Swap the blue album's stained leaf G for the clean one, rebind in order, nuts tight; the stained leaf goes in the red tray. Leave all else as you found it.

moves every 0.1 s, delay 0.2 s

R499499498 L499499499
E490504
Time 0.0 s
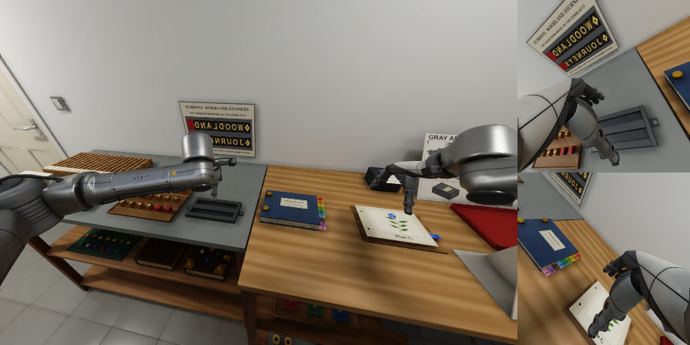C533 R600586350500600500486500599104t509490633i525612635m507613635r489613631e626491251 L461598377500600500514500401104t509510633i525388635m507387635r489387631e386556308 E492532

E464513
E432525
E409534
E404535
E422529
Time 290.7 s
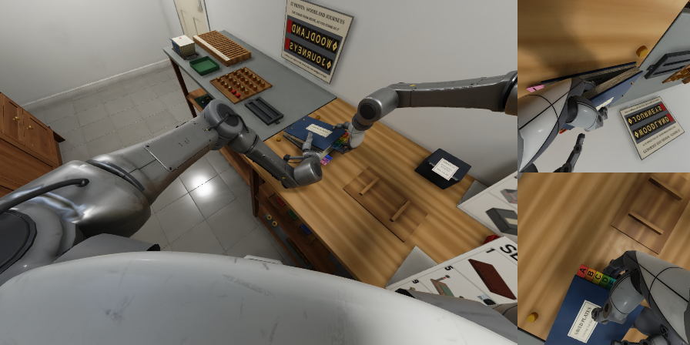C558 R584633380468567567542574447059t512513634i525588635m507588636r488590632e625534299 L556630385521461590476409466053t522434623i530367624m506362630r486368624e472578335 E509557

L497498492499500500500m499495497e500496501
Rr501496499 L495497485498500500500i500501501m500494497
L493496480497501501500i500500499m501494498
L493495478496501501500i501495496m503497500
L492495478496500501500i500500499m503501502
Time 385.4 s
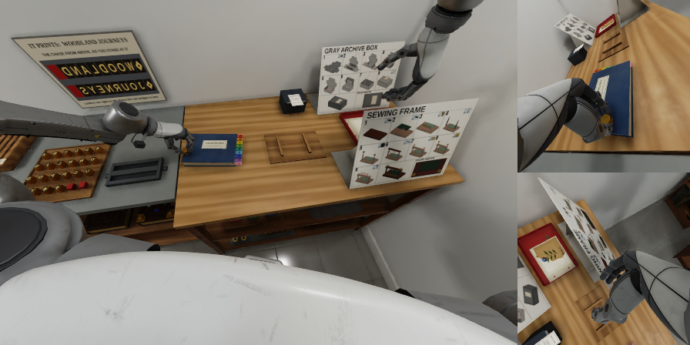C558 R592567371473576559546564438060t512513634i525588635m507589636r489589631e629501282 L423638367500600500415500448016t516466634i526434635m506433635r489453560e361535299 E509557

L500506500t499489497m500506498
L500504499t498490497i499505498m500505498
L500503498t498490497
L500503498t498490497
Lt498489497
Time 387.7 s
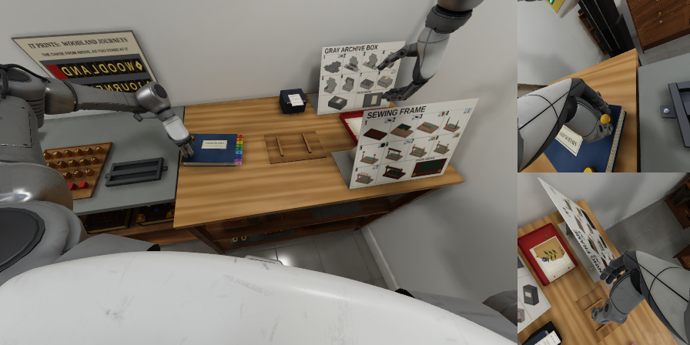C558 R592567371473576559546564438060t512513634i525588635m507589636r489589631e629501282 L423643367502600501441501580015t516466634i526435635m507434635r489453560e379548322 E509557

L502500499500552502500t498487496m500504499e534492523
L502500499500552501500t498484495
L502499499500553501500t499480494i498508498m500507498
L502500499500553501500t499479493m500508497
L502500498501553501500t499480493i498509497
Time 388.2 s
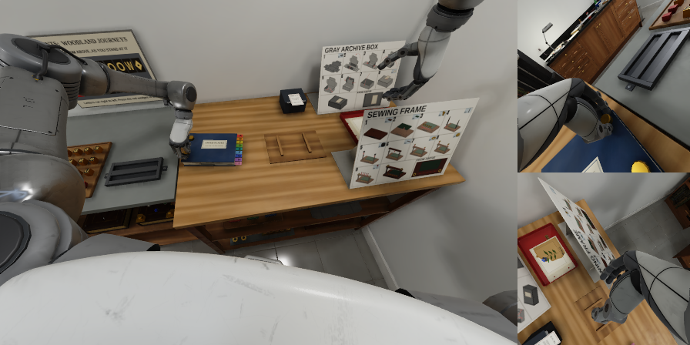C558 R592567371473576559546564438060t512513634i525588635m507589636r489589631e629501281 L423642367501600500533500594015t516466634i526435635m507434634r489453560e395544333 E509557

L502500498501552500500t498483494i498508497m500507497e512480505
L502500498500553500500t497486496i499507498m500505498
L502500498500553500500t497488496i499506498m500504498
L501500498501552500500t497488496
L501500498501552500500t497489496
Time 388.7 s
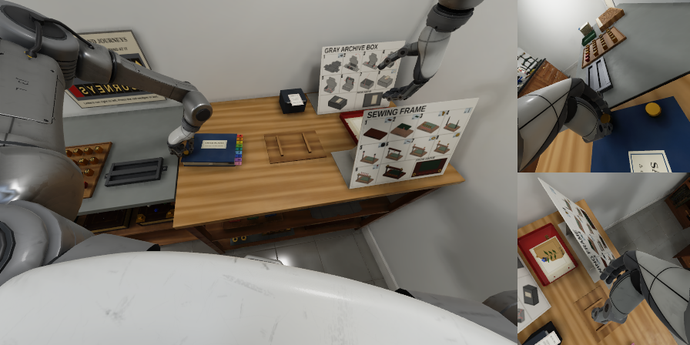C558 R592567371473576559546564438060t512513634i525588635m507589636r489589631e629501281 L423642367500600499597500524015t516465634i526434635m507434635r489453560e400534336 E509557

L501500498500552500500t497487496i498507498m500506498
L501500497500553499500t498483494i498509497m500508497
L501500497500553499500t498479493i498511497m499510497e471491480
L501500497500553499500t498479492e464496474
L500500497500553499500t498479492i498511496e458501467
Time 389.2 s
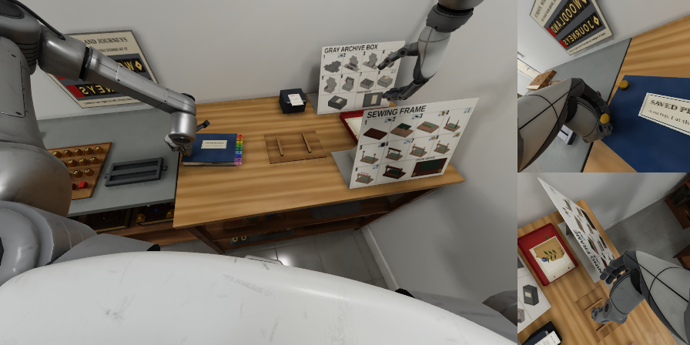C558 R592567371473576559546564438060t512513634i525588635m507589636r489589631e629501281 L423643367499600500568500426014t516465633i526435635m507434634r489453560e390525329 E509557

L500500497500541499500t498481494i498510497m500508497e464505470
L500500497500520498500t497484495i498508497m501507497
Lt497487496i498507498m501505498
Lt496490497i498505499m500504499
Lt496493498i499504499m500503499
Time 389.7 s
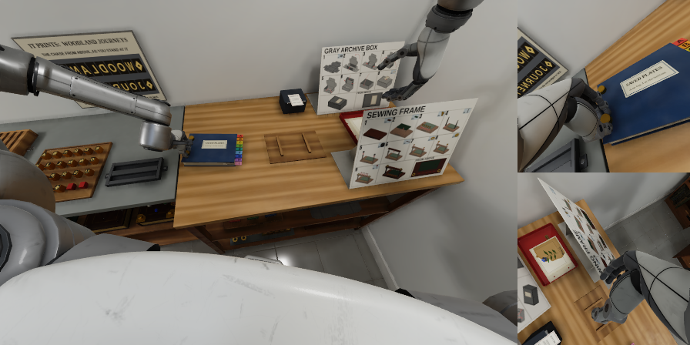C557 R592567371473576559546564438060t512513634i525588635m507589636r489589631e629501282 L423643367499600500517500401014t516465634i526435635m507434635r489453560e377525318 E509557

Lt498496499i500502500m500501500
L501500498500498499500t500499500i500501500m500501500
L501499498500497499500t500500499i500500499m500500499
L501499498499496499500t500500499i500499500m500499500
L501498498499485499500t500501500
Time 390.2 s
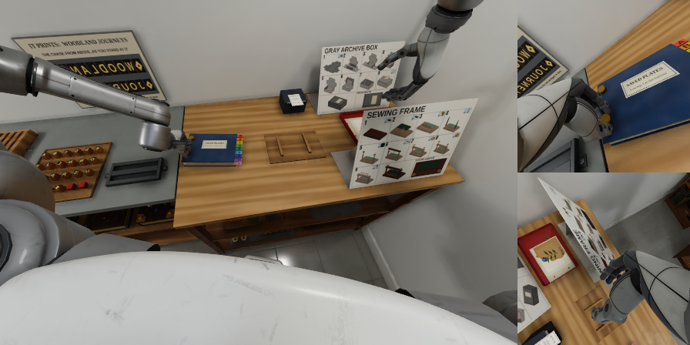C558 R592567371473576559546564438060t512513634i525588635m507589636r489589631e629501282 L423643367500600500519500402017t516466634i526434636m507433635r489453560e377525317 E509557

L502495498500466500500t500501500i500499500m500499500
L503494499500452500500t499505500i499495499m500495499e525511525
L503494499500447501500t499506500i499492499m500493499r500502505e529513527
L502496499499446501500m500494500e529515525
L501498500499447500500i500497501m500497501r500501506e526516521
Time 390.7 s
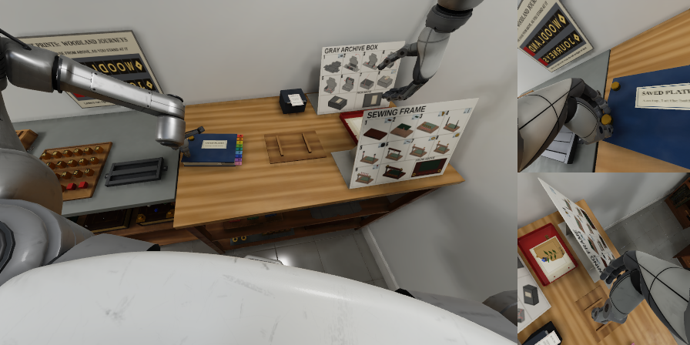C558 R592567371473576559546564438060t512513634i525588635m507589636r489589631e629501282 L423641367501600500575499434027t515471634i526428635m507427634r489454561e385529326 E509557

L500499500500447500500m500500501r500501506
L499499500500446501500i500501500r500501505
L499499500499447501500r500501504
L500500500499447500500r500501502
L500500500500447499500
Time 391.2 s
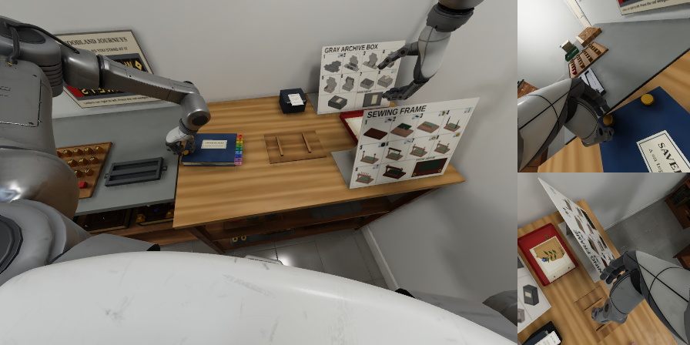C558 R592567371473576559546564438060t512513634i525588635m507589636r489589631e629501281 L423640367500600500596500527032t515473634i526425635m507425635r489456570e394539333 E509557

L499499499500447500500
L498499499500447500500
L498500499500448500500
L498500499500448500500e488513491
L498500499501447500500
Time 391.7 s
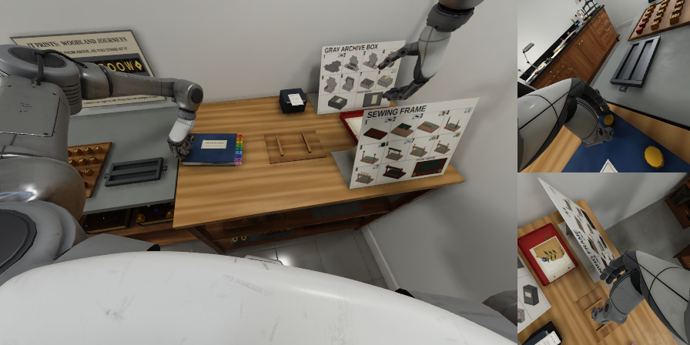C558 R592567371473576559546564438060t512513634i525588635m507589636r489589631e629501281 L423640367500600499538501592032t515473634i526425635m507425635r489457571e393547332 E509557

L498500499501447500500
L498500498501446499500
L499500498501446499500
L499500498501447499500
L499502498501447499500
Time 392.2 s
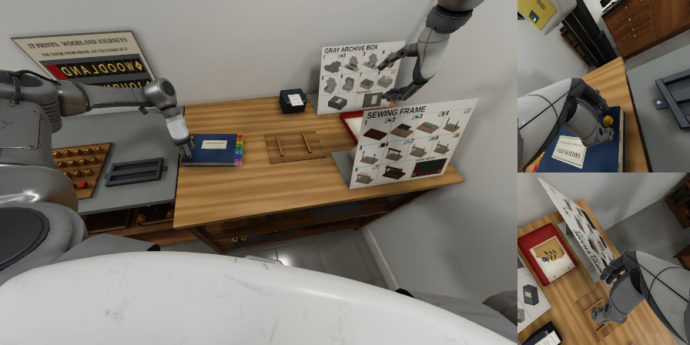C558 R592567371473576559546564438060t512513634i525588635m507589636r489589631e629501281 L423641367500600499443500582032t515473634i526425635m507425635r489457571e382553324 E509557

L500503498501447500500
L500502498501458500500e479491475
L500500498501480499500
hold
hold
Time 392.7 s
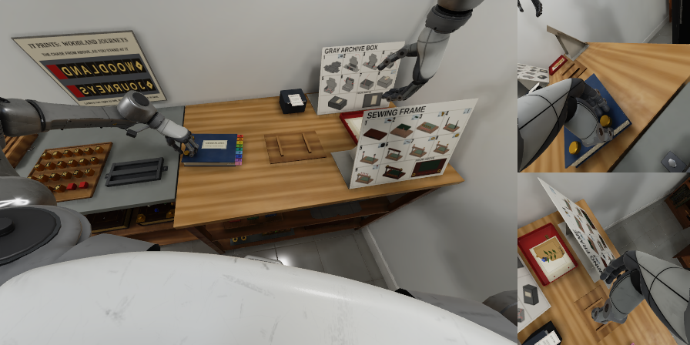C557 R592567371473576559546564438060t512513634i525588635m507589636r489589631e629501282 L423642367500600498400500510032t515473634i526425635m507425635r489457571e366550308 E509557

L500500499501500500500
L500499498
hold
L500499498t500498500i500503500m500504500
L500501499501500501500t501497500i500504500m500505500
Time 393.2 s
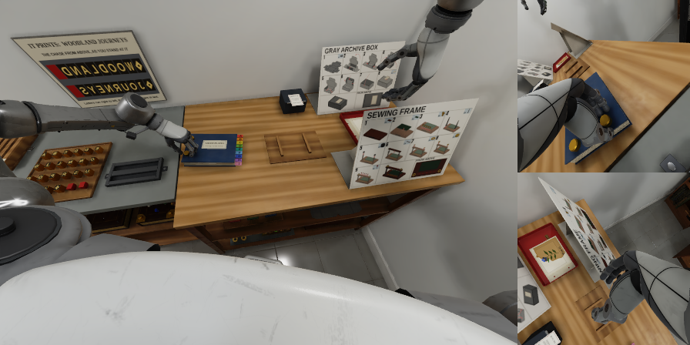C558 R592567371473576559546564438060t512513634i525588635m507589636r489589631e629501282 L423643366501600499400501509032t515473634i526425635m507425635r489457571e365550306 E509557

L500501499m500505500
L500500499t500497501i500504500m500505500
Li500504500
Lt500497500i500504500
Lt500496499i500501500m500503499
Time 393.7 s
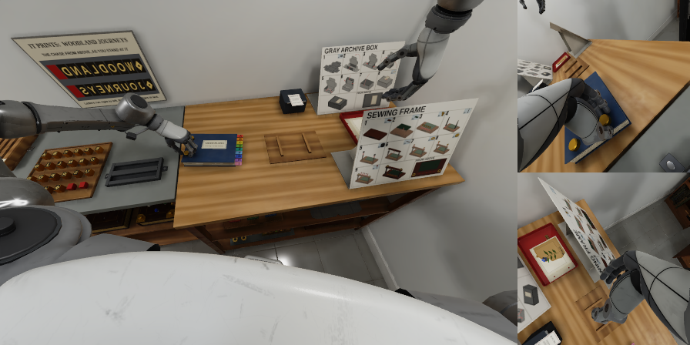C558 R592567371473576559546564438060t512513634i525588635m507589636r489589631e629501282 L422643366500600500400500509024t515470634i526430635m507431636r489457571e365550306 E509557

Lt501484495i499506498m500509496r500500497
L500500499501513500500t503474490i498511496m499514494
L500500500501534500500t502473489i498512495m499515493r500500497
L500499500500548501500t502476491i498511496m499515494r500500497
L501499501499554501500t502474490i498512496m500516493r500500497
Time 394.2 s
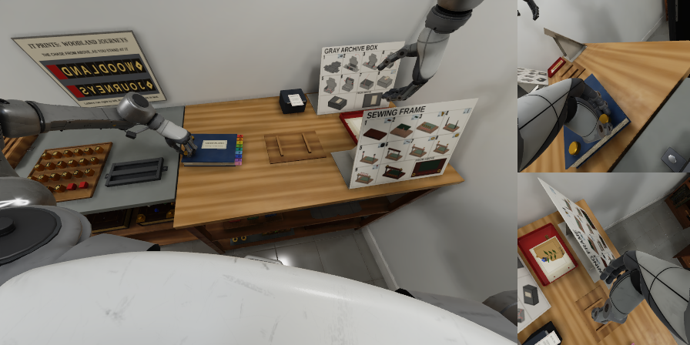C557 R592567371473576559546564438060t512513634i525588635m507589636r489589631e629501282 L422643367500600501403500523014t516464633i525435634m506432635r489457569e366550307 E509557

L502499501499554502500t502474490r500500497
L502499500500554502500t502477491i499510497m499515494r500500497
L502499500500555501500t501480492i499508497m499512495r500499497
L502499500500555501500t501483494i499505498m499510496r500499497e535493528
L503499499500554502500t500486496i499504499m500508497
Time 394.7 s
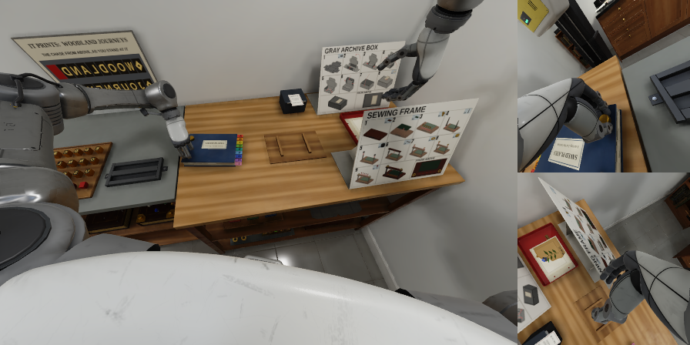C558 R592567371473576559546564438060t512513634i525588635m507589636r489589631e629501281 L422643367501600501466499594014t516464633i525436634m506433635r489457564e382554323 E509557

L503499499500555502500t500487496i500503499r500499498
L503499499500555501500t500487496m500507498
L503499498500555501500t500488496r500499499
L503500497500554502500t500486496i499504499r499498499
L502500497500554502500t500483494i499506498m500509496
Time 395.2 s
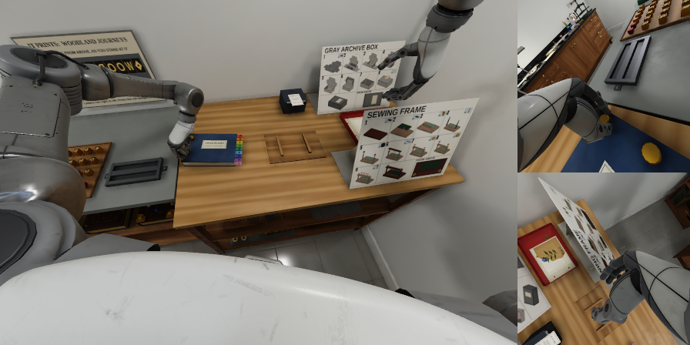C558 R592567371473576559546564438060t512513634i525588635m507589636r489589631e629501281 L422643367501600501562499579015t516465633i526435634m506433635r489455561e393547332 E509557

L502500497500555501500t500481494m500510497e501481500
L502500497500555501500t500482494
L501500496500554501500t500482494i498507498m500510496
L500500496500554500500t500482494m500510496
L500500496500555500500t500483494i498506498
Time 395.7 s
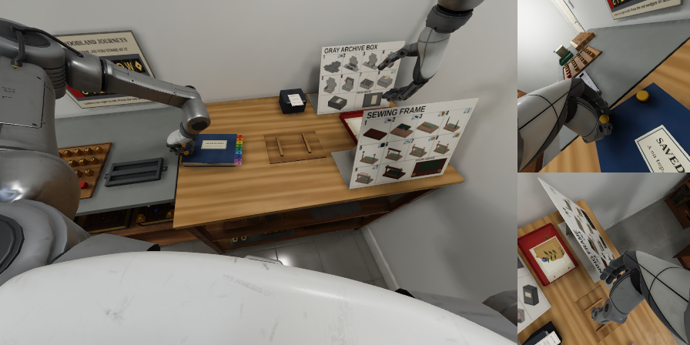C558 R592567371473576559546564438060t512513634i525588635m507589636r489589631e629501281 L423643367500600501599500490014t516464633i526435634m506433635r488453560e393538332 E509557

L499500496500555501500t500484495i499506498m500509497e479482482
L499500496500554501500t499485495e477482479
L499500496500554500500t499485495e476485476
L498500497500542500500t499485495i499505498
L498500497500521500500t499486495
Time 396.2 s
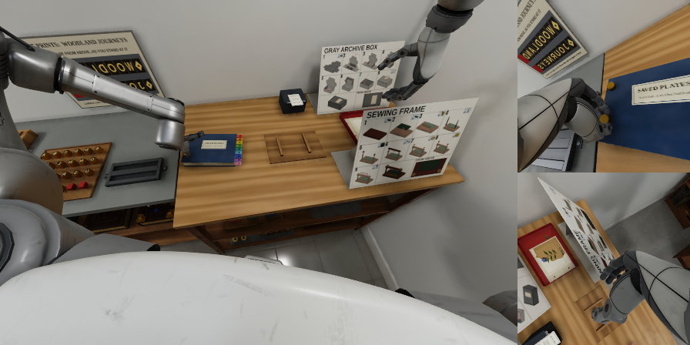C558 R592567371473576559546564438060t512513634i525588635m507589636r489589631e629501282 L423643367499600501544501410014t516464633i525435635m507433635r488453560e383528324 E509557

L499500497500506499500t499486495
L499500498t499486495i499506498
Lt499484495i499507498
L499500498500500500500t499483494m500511496
L499500498500499500500t499491498i499504499m500506498
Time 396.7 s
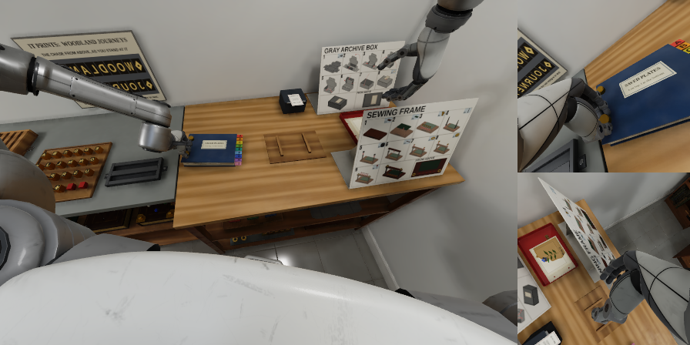C558 R592567371473576559546564438060t512513634i525588635m507589636r489589631e629501282 L423643366500600501517501401015t516465633i525434634m507433635r488453560e377525318 E509557

L499499498499498499500t500501500i499500500m500501500
L499499498499497499500i500499500m500499500
L499499498500496500500i500499500
L499497498500485500500t500500499i500499500m500499500
L499494499500466499500t500501500i500499500m500499500
L499493500500452500500t499505500i500495500m500495500e525510524
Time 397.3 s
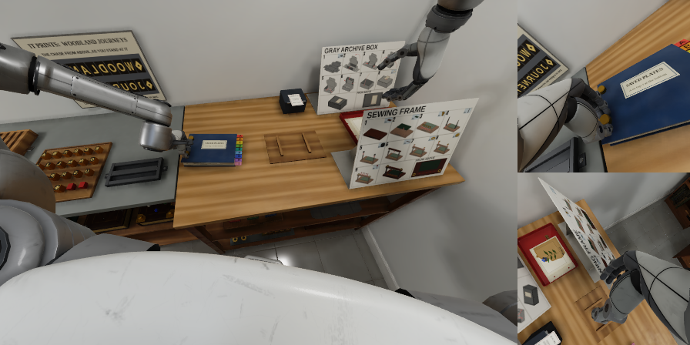C558 R592567371473576559546564438060t512513634i525588635m507589636r489589631e629501281 L423643366500600500521500402018t516467633i525433635m507431635r488453560e378525318 E509557

L500495500500447501500t499507501i500493500m500494500r500502505e529512527
L502497500500447500500t499505501r500501505e527516524
L501498500499447500500r500501506
L500499499499447500500r501501506
L500499499500446500500
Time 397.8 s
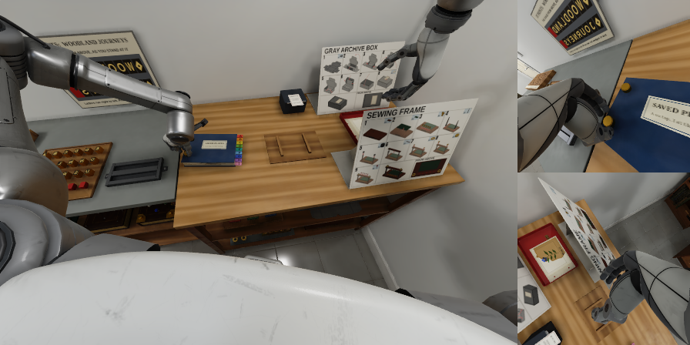C558 R592567371473576559546564438060t512513634i525588635m507589636r489589631e629501282 L422641367501600501586500449031t515473634i525425635m507425635r489455564e388531328 E509557

L500499500500446500500r501502504
L500500500499447500500r500501502e510519507
L499500500499448500500
L499499500500448500500
L499499499500448500500
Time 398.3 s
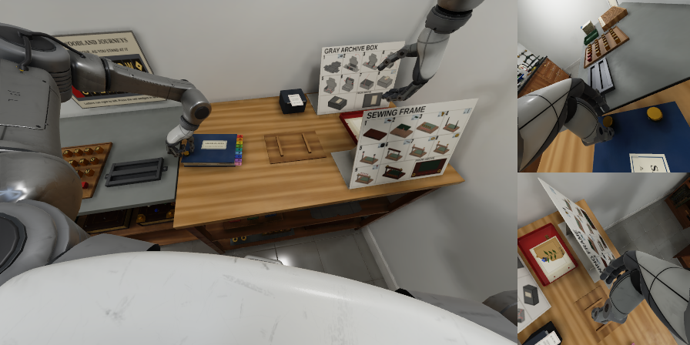C558 R592567371473576559546564438060t512513634i525588635m507589636r489589631e629501281 L423641367500600500589500545033t515473634i525424635m507425635r490457571e395541333 E509557

L498500499500447500500
L498500499501447499500
L498500498501447499500
L498499498501448499500e477508483
L498499498501447500500
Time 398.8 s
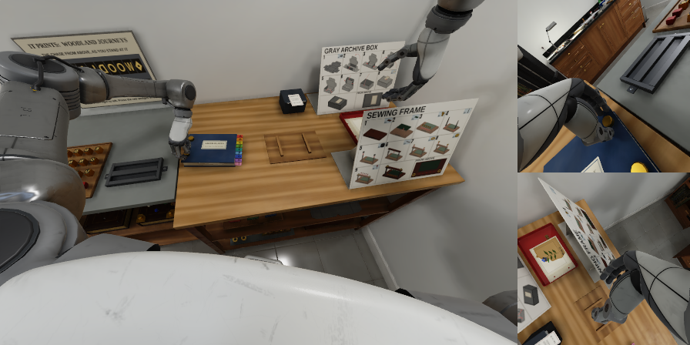C558 R592567371473576559546564438060t512513634i525588635m507589636r489589631e629501281 L422641367500600500511500599033t515473634i525424635m507425635r489457571e390550330 E509557

L499500498501447500500
L499501498501447499500
L499502498501447499500
L500503498501448499500
L500503498501459499500
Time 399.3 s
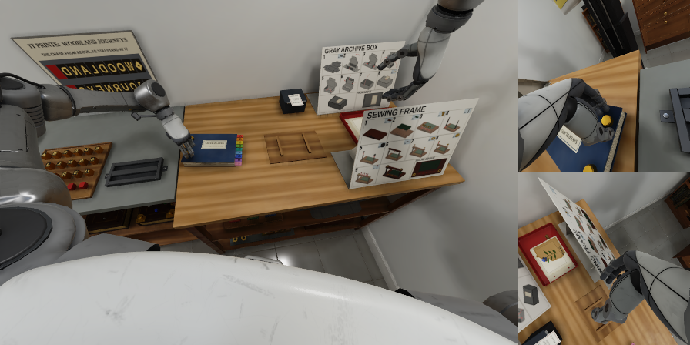C558 R592567371473576559546564438060t512513634i525588635m507589636r489589631e629501281 L422641367499600499423500563033t515473634i525424635m507425635r489457571e375552317 E509557

L500500498502480499500
L501499498502495499500
hold
L500500499
hold
